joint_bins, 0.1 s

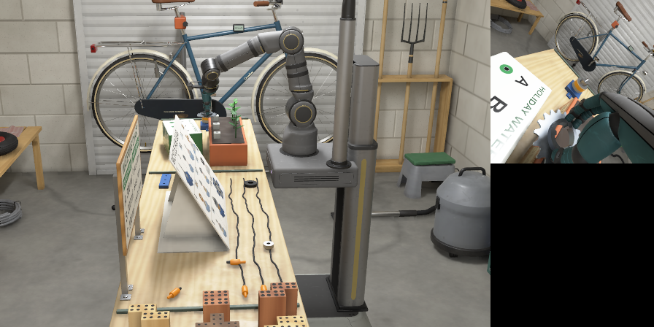R joints -2 2 -9 115 -41 64 100, 409 -145 155, 0 0 -100, 3 -100 0, 38, tips 12 14 105, 20 64 105, 5 64 105. Torso joints 522. Base. Camera 387 2122 766, -5 -94 -34, -100 6 0

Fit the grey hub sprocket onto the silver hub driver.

137 133 121 122 130 119 114 74 129 128 128 128 128 128 128 128 128 128 128 128 128
